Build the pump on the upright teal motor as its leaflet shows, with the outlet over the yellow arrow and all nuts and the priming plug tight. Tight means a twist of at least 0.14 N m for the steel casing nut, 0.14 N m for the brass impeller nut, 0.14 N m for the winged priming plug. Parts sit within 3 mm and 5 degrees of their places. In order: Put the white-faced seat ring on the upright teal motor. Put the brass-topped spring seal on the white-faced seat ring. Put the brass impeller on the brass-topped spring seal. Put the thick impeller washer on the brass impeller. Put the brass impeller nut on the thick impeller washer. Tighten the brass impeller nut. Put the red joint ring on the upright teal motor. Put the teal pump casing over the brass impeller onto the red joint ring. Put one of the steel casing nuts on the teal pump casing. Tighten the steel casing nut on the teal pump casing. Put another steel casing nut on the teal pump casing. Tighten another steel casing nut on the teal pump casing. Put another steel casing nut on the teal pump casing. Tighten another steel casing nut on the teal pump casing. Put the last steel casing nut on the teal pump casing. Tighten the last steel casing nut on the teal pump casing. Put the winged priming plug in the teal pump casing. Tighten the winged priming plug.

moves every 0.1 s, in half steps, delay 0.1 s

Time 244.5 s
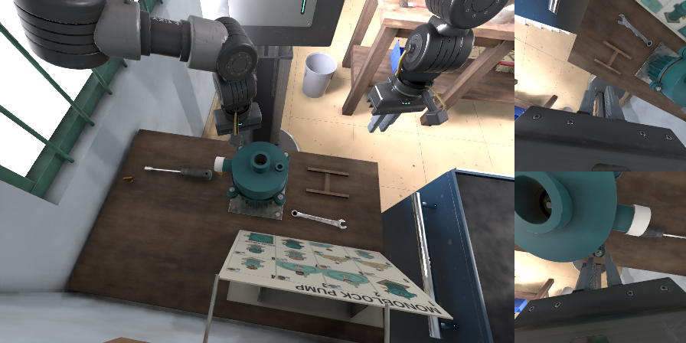C564 R489649346500600500403500476018e436554333 L574625340500600500401500489018e628531358

hold
R498480504500502500505
R494460504500504500500
R491442487500512500500
R490442463500522500500
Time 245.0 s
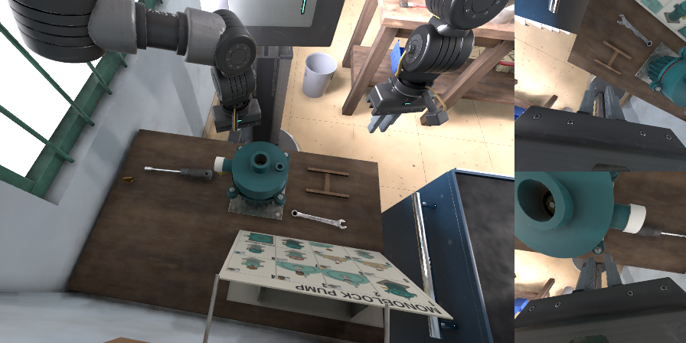C564 R489646346500600500403500477020e435551334 L574625340500600500401500489018e628531358

R492452429500536500497e477462515
R491468405500548500500
R492490389500556500500
R492508389500556500500
R491528399500552502500
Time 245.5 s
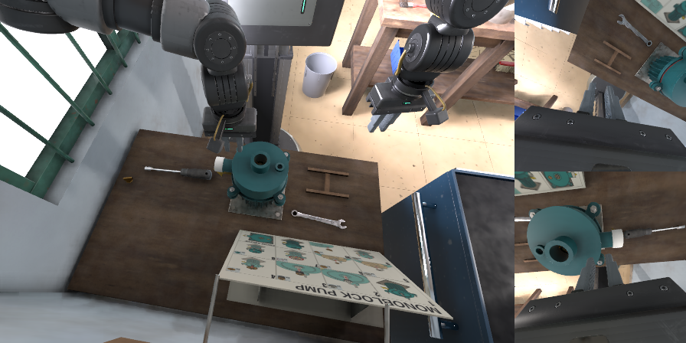C564 R487636330500600500400500507020e430545337 L574625340500600500401500489018e628531358

R493536411498546502500
R495538438498532500500
R498532464498520500500
R499520486
hold
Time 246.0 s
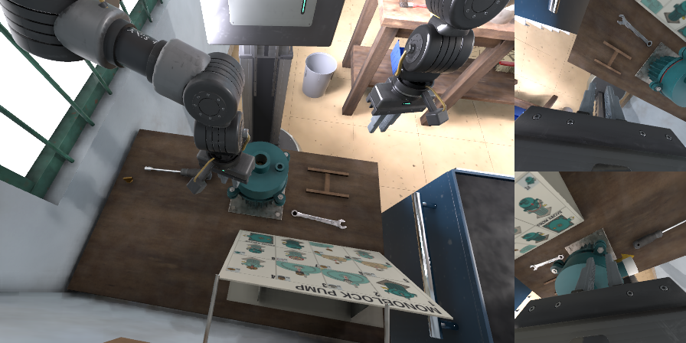C564 R485643312500600501408500539020e433553334 L574625340500600500401500489018e628531358

hold
hold
hold
hold
hold
R498520500
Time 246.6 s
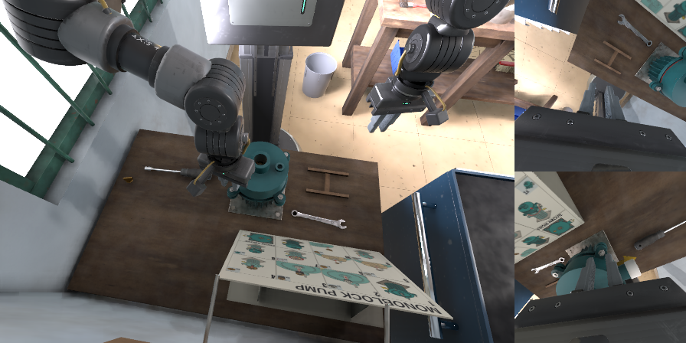C564 R485644311500600500408500540020e433553334 L574625340500600500401500489018e628531358

R496538500
R496546500
R498536498
R500530500
R500526500
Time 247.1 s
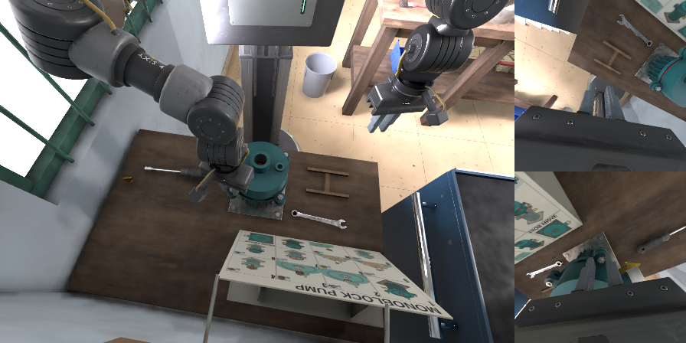C564 R485652311500600500408500540020e433558333 L574625340500600500401500489018e628531358

hold
R500508500
hold
hold
hold
R500498502500502500480
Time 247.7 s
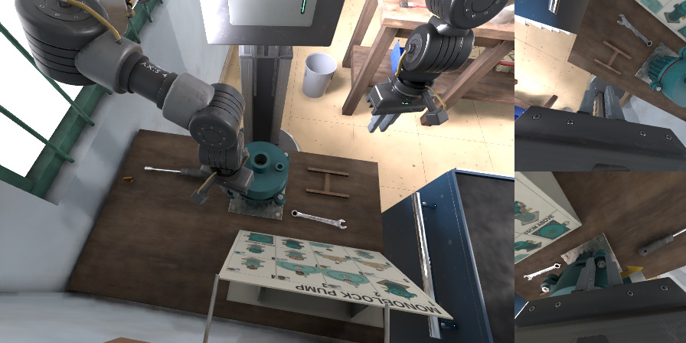C564 R485655311500600500408500540020e434561332 L574625340500600500401500489018e628531358

hold
hold
hold
R502498500500502500500
R502498500500506500500
R502498500500512500500
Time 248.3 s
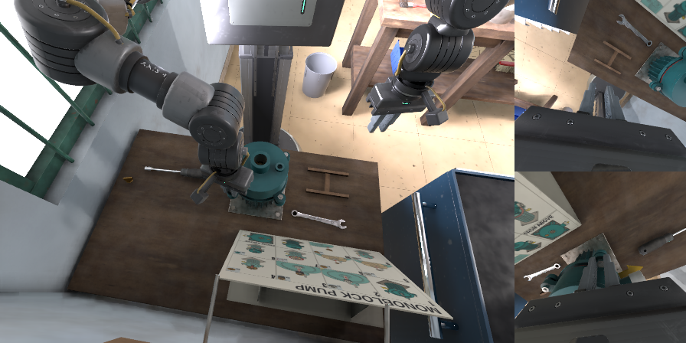C564 R485655311500600500409500541014e434561332 L574625340500600500401500489018e628531358

R500498500500514500500e502498500
R500498500500514500500
R500498500498514500500
R500498500498516500500
R502498500500516500500
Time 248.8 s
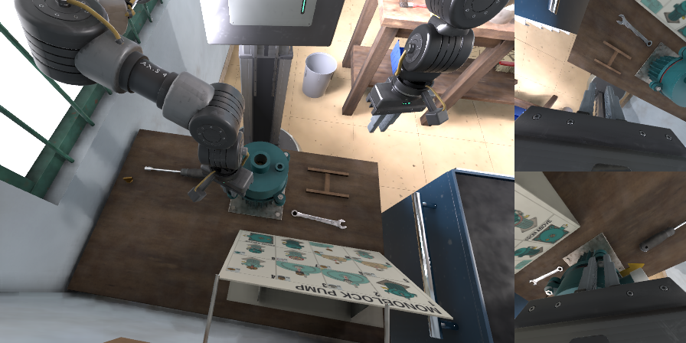C564 R484655311500600500413499549014e434561332 L574625340500600500401500489018e628531358

R502498500500516500500
R502498500500514500500
R502498500500514498500
R502500500500514498500
R502500500500520498500
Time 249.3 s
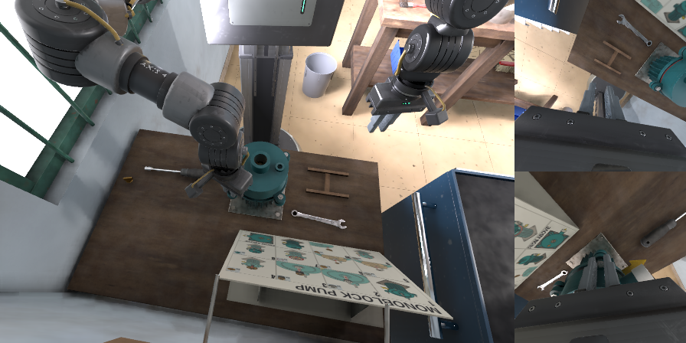C564 R484655311499600500419499558014e433562332 L574625340500600500401500489018e628531358

R500500500500530500500
R500500500500536500500
R500500500500540500500e502498500
R502500500498540500500e502484502
R502500500498540500500
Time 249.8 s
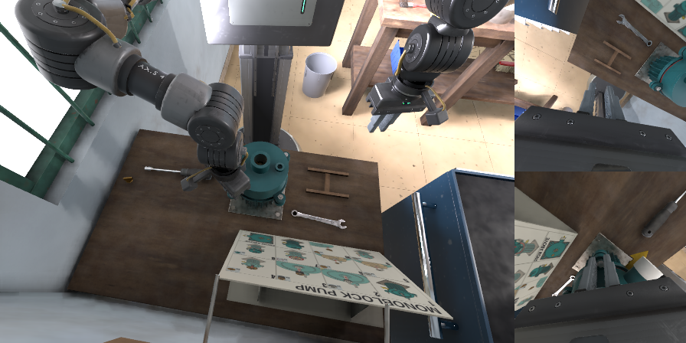C564 R484655311500600500435499576014e433563332 L574624340500600500401500489018e628531358

R502500500500540500500
R502500500500540500500
R500500500500540500500
R500500500498540498500e498504500
R500500500500540498500
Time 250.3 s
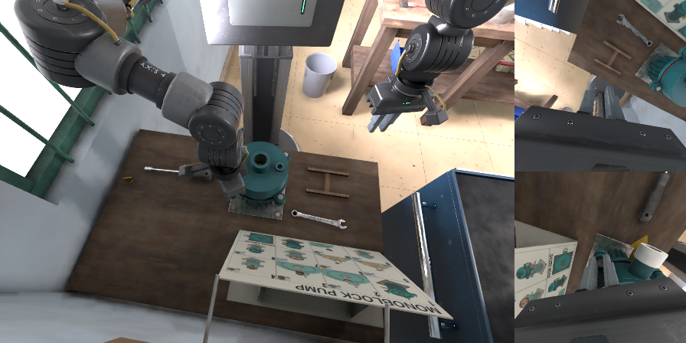C564 R484655312499600500463500593013e433562332 L574624340500600500401500489018e628531358

R500500500500540500500e500484502
R500500500500494500500e500500500
hold
hold
hold
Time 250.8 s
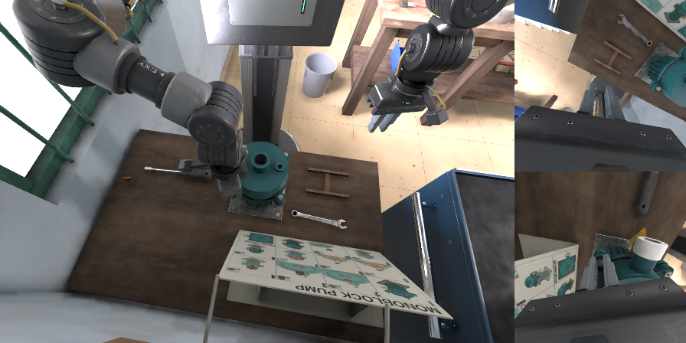C564 R484655312500600500473500596012e432562332 L574624340500600500401500489018e628531358

hold
R500500500500502500500
R500500500500504500500
R500500500500506500500
R500500500500506500500
hold
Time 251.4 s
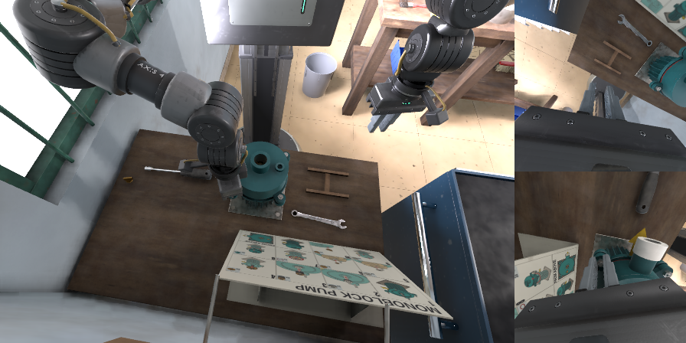C564 R484655312500600500474500597012e432563332 L574625340500600500401500489018e628531358

hold
R500500500500502500515
R500500500500502500506
hold
hold
R500498500
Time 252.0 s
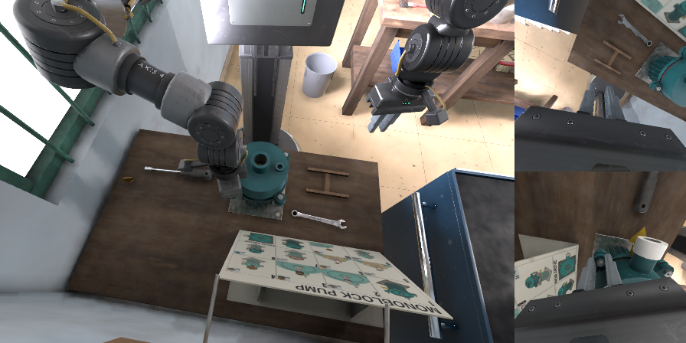C564 R484655312500600500476500597018e432563332 L574625340500600500401500489018e628531358

R498492500
R498484500e500474504
R494474498e502460506
R494468496e504462506
R494476496e498480504
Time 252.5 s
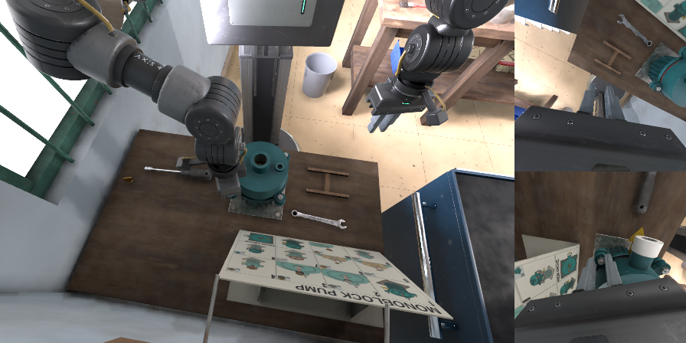C564 R483652311500600500476500597018e432559333 L574624340500600500401500489018e628531358

Re498492502
hold
R500500500
hold
R500488500500500500505
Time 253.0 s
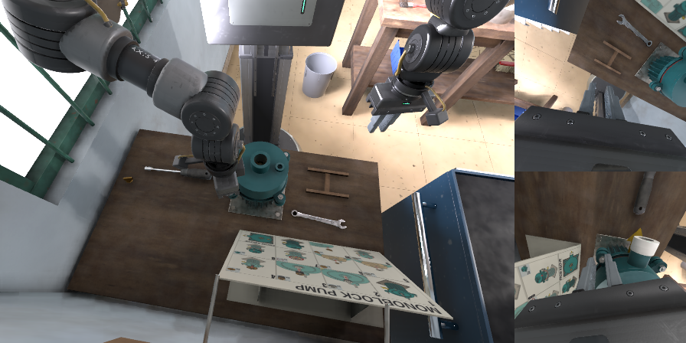C564 R483649311500600500476500597018e432556333 L574625340500600500401500489018e628531358

R496468498500498500500
R502446502500492500500
R519432515500482500500
R544430534500470500497
R568432550500458500500e549432517
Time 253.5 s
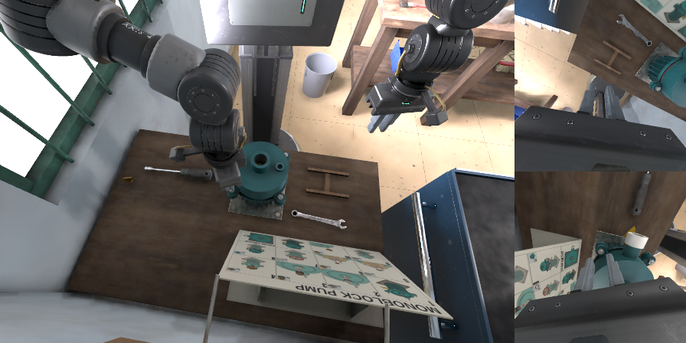C564 R485639312500600500469500595023e432550335 L574625340500600500401500489018e628531358

R581442560500448500507e567428520
R589456565500444500500e575440518
R591478569500442500500e577468512
R591500569502442500500e582488508
R587526567502444500500
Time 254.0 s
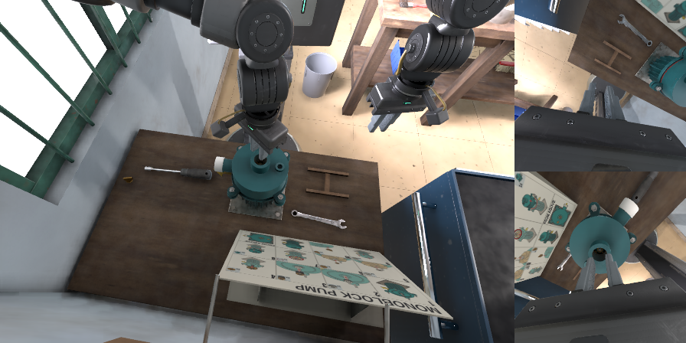C564 R505629327500600499431500573020e447536339 L574625340500600500401500489018e628531358

R581552560502448500500e583540492
R569570552500456500500
R552572539500466498500
R533566524500478498500
R517560513500488498500
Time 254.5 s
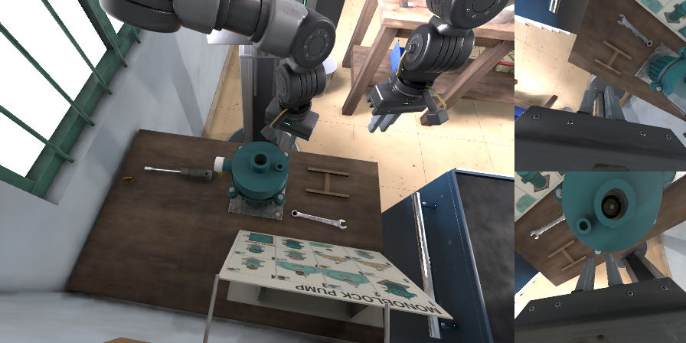C564 R521642339499600500410500543020e465544338 L574625340500600500401500489018e628531358

R506552506
R500542502
R500532500
R500528500
R500520500
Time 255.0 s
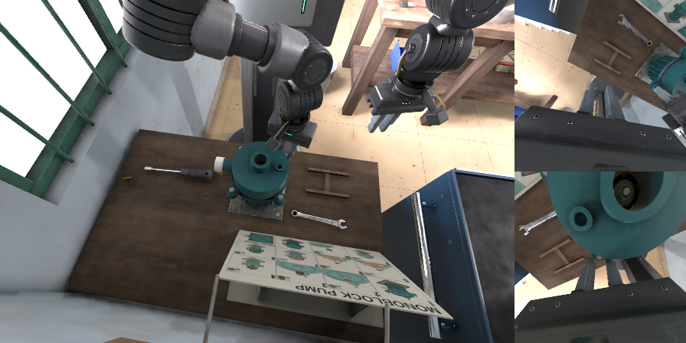C564 R523653340500600500408500540020e469553336 L574625340500600500401500489018e628531358

R500512500
hold
hold
hold
R498498500500500500480
hold
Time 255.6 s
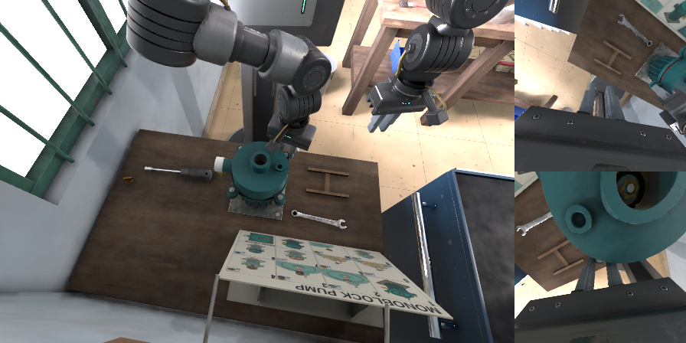C564 R523655340500600500408500540020e469556336 L574625340500600500401500489018e628531358

hold
hold
R498500500500508500500
R498500500500522500500
R498500500500530502500
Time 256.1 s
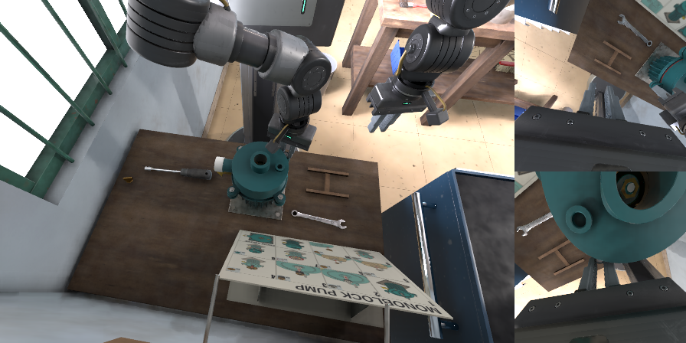C564 R523655340500600500409500542013e469556336 L574625340500600500401500489018e628531358

R498500500500494500500
hold
hold
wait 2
R500500502500504500500
R500500502500506500500
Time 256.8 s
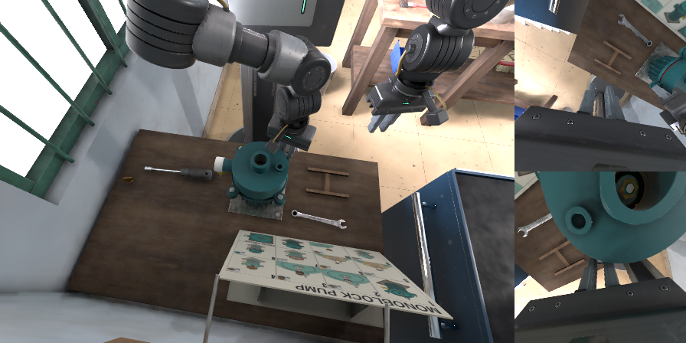C564 R523655340501600500409500541013e469556335 L574625340500600500401500489018e628531358

R500500502500508500500
R500500502500508500500
hold
hold
R500500502500502500514
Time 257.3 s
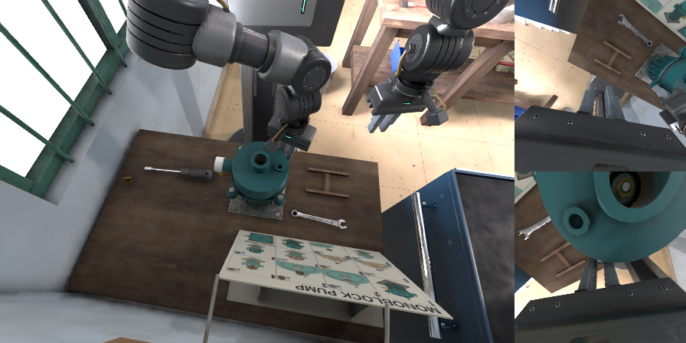C564 R523655340500600500411501545014e469556335 L574625340500600500401500489018e628531358

R500500502500502500505
hold
hold
R500498500
R500492500
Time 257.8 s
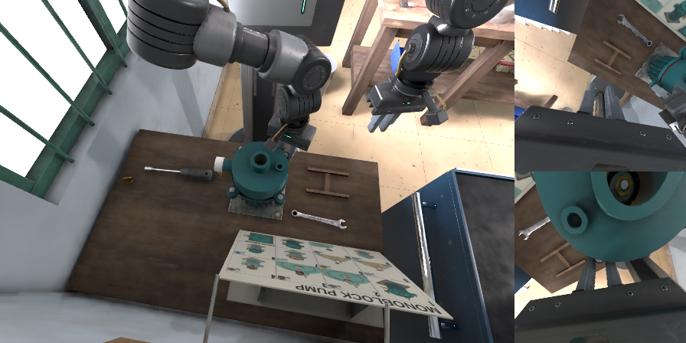C564 R523655340500600500411501545019e469556335 L574625340500600500401500489018e628531358

R500484500
R504474502
R506468504
R506476504
hold
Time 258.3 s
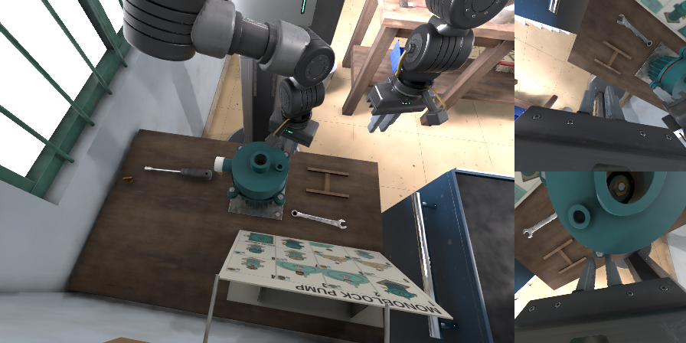C564 R524650341501600500411501546019e469553336 L574625340500600500401500489018e628531358

hold
hold
R502478504502498500512
R500456508502496500500
R480440507506486498500
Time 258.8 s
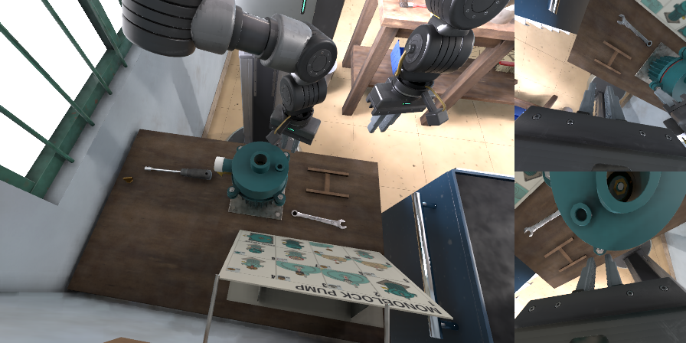C564 R524647341500600500411500545021e469552336 L574625340500600500401500489018e628531358

R450442505510472497500e434452501
R416456500514456495500e402460497
R392476498518446495500e388474496
R376492498522440495500e384492496
R374496499524438497500e398490503
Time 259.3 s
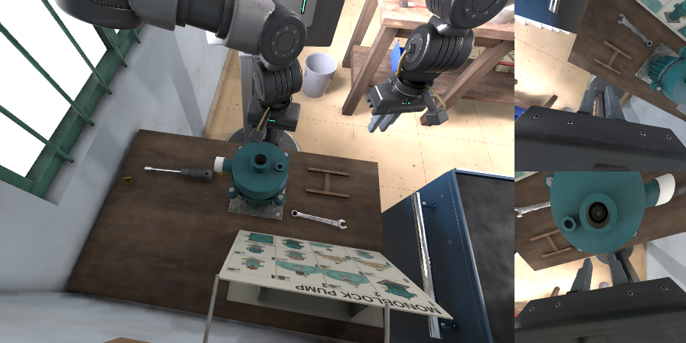C564 R508637342502599511401500516031e453543337 L574625340500600500401500489018e628532358

R374500499524438501500
R374502499522438505500
R376512500522440507500
R378526498522442507500
R382544496520444509500
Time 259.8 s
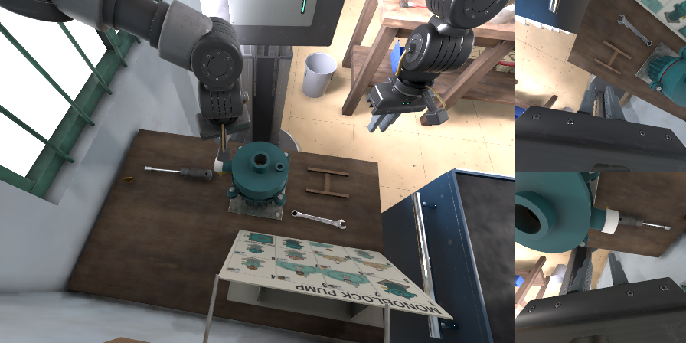C564 R478638342490596527406500466031e433540338 L574625340500600500401500489018e628531358

R384554494517446511500e494518494
R388560496515446513500e505522490
R388562494513446513500e511530489
R390562494513446513500
R388562492511446515500
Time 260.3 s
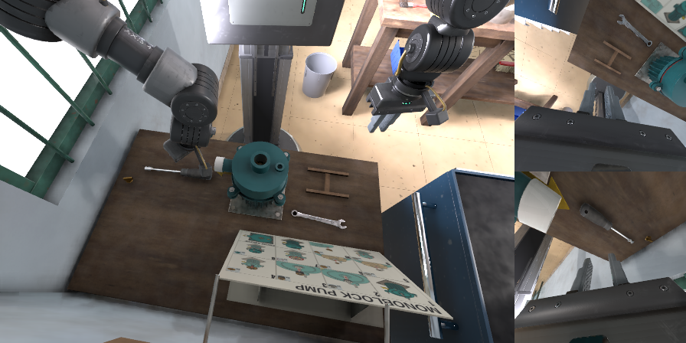C564 R450652340469590532430500429031e430546336 L574625340500600500401500489018e628531358

R386562490509446516500e493560486
R386562490509446516500e489566487
R386564490507446518500
R390562488505448518500
R397558487503450518500e474570497
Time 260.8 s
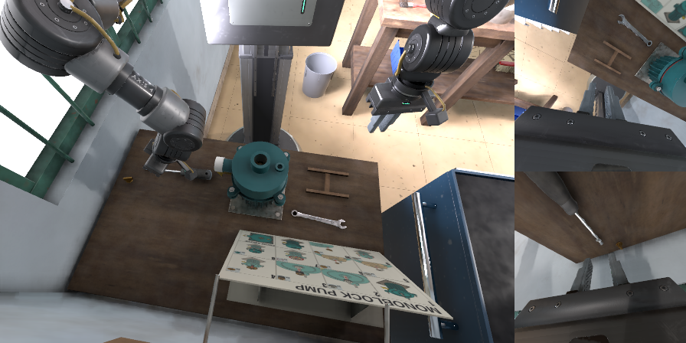C564 R423667338445581520467501406031e429558333 L574625340500600500401500489018e628531358

R407554487501452516500e458578502
R426544490499462512500e456568506
R448530493499472510500e472546503
R472516497
hold
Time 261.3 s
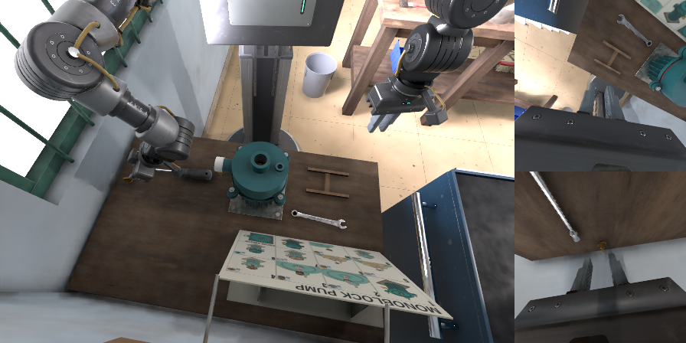C564 R405677336433574502498501400031e421573334 L574624340500600500401500489018e628531358

R500500498
hold
hold
hold
R490512499
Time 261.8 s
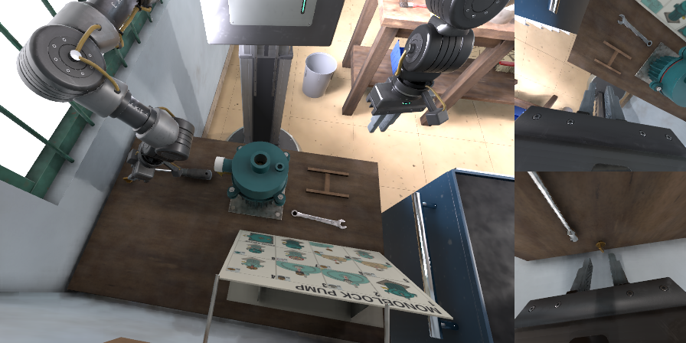C564 R404678336433574501498500400031e421575334 L574625340500600500401500489018e628531358

R480524497e478524507
R472530497500498500500
R474528497
R476526499
R480524501
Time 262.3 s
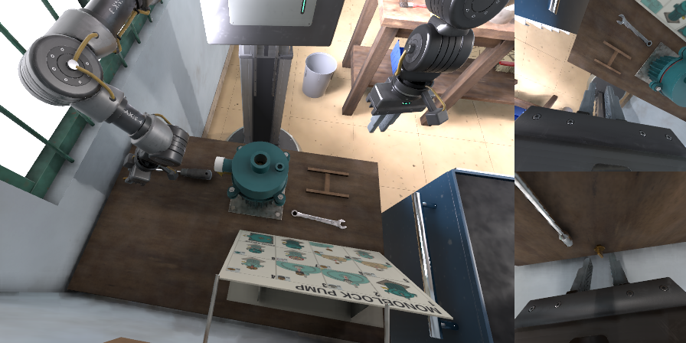C564 R399683335433574501499501400031e417579335 L574624340500600500401500489018e628531358

R482520501e478520509
R484518501e478518509
R488512499e486508505
hold
hold
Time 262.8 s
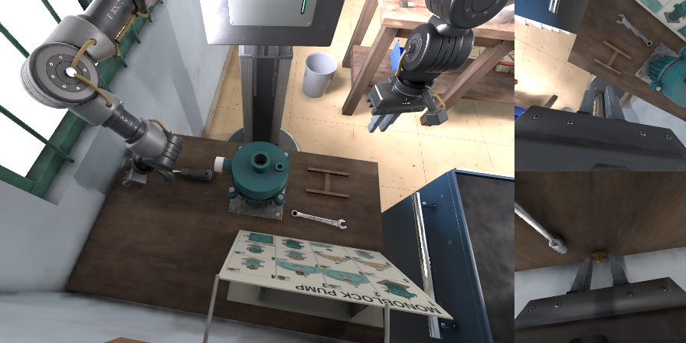C564 R395687335433574501499500400031e413583337 L574624340500600500401500489018e628531358

hold
hold
hold
hold
R500500500500500500470
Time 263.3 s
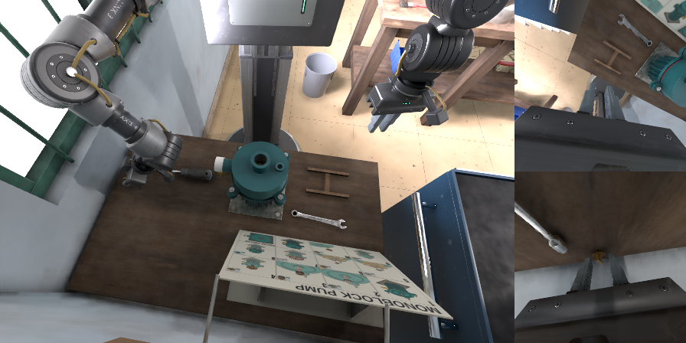C564 R395687335433574501499500400031e413583337 L574625340500600500401500489018e628531358

hold
hold
hold
hold
hold
hold
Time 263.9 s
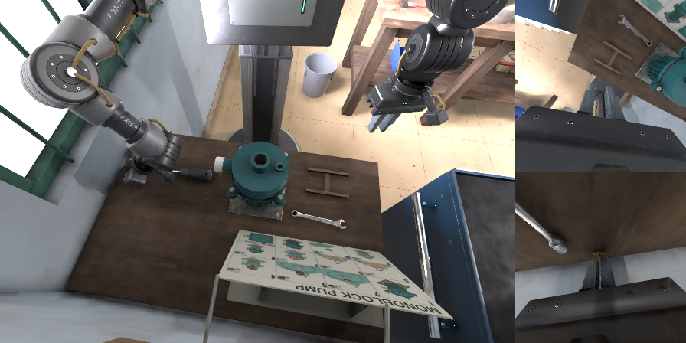C564 R395687335433574501499500400005e413583337 L574625340500600500401500489018e628531358

hold
R516482501
R534464500500502500500
R550448499498508500500
R560442499500516500500e547452482
R574434500500536500500e563436481
R588428501500554500500e581430482
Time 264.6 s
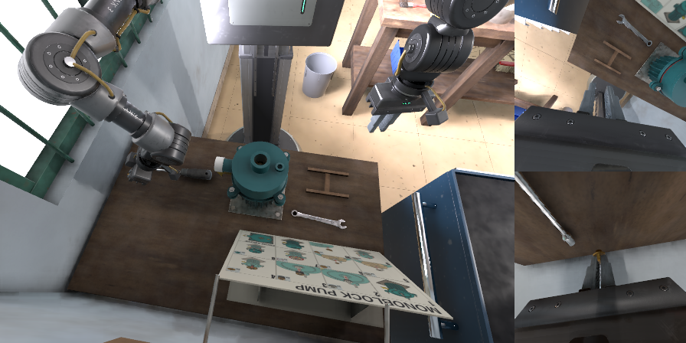C564 R403679335433575503495499400005e418577335 L574625340500600500401500489018e628531358

R598424499500568500500e577434488
R604422499502572500500e572436494
R608422498502574500500e566436499
R610422498500574498500e562440503
R610420496500574500500e556442507
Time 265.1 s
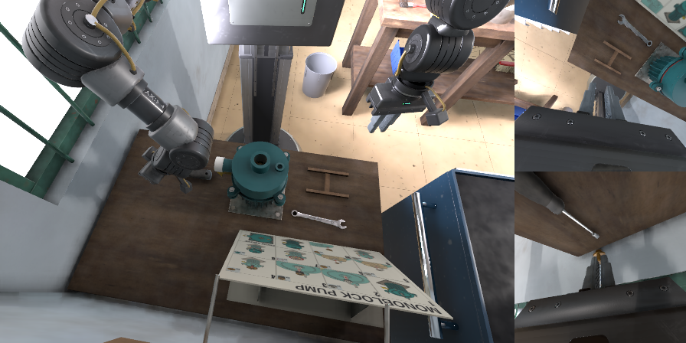C564 R426661335443574536446500416005e436561332 L574625340500600500401500489018e628531358

R612420494500574498500e544450508
R612422494502572498500e536456510
R613422492502574498500e521458511
R615424490500574500500e507464510
R617428488500576500500e484472509
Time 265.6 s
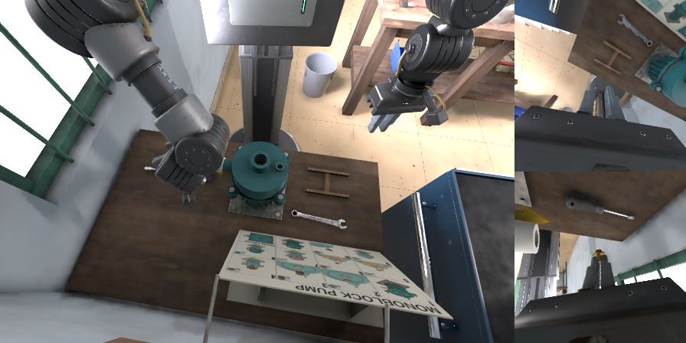C564 R453643334473575561408500460005e446549334 L574625340500600500401500489018e628531358

R623438488500580498500e456490504
R629446485500584498500e432510500
R631454483502586498500e414534498
R633456479500588498500
R635470477500590498500
